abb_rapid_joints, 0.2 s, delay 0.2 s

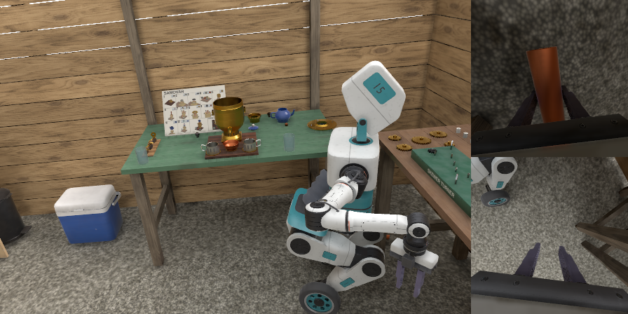R joints 73 114 -66 111 -81 95 -62, 244 -558 648, 0 0 -100, 87 -49 0, 46. L joints 10 43 -101 51 -12 -19 108, 132 471 50, 13 19 -97, 2 98 19, 58. Torso joints 14. Base. Camera 62 -1529 1619, -33 83 -45, 94 32 -10
T_ROB_R: MoveAbsJ [72.6,114.4,-66.4,111.3,-80.7,94.7,-62.0], vmax, fine, tool0;
T_ROB_R: g_MoveTo 45.8;
T_ROB_L: MoveAbsJ [9.8,43.4,-100.8,50.9,-12.3,-18.9,108.0], vmax, fine, tool0;
T_ROB_L: g_MoveTo 57.6;
Set_torso [13.8];
Set_base [0.0,0.0,0.0];

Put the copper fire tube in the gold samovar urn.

T_ROB_R: MoveAbsJ [72.6,114.4,-66.5,111.3,-80.7,94.6,-62.0], vmax, fine, tool0;
T_ROB_L: MoveAbsJ [10.5,46.9,-101.1,57.1,-11.4,-21.5,106.7], vmax, fine, tool0;
T_ROB_L: g_MoveTo 45.2;
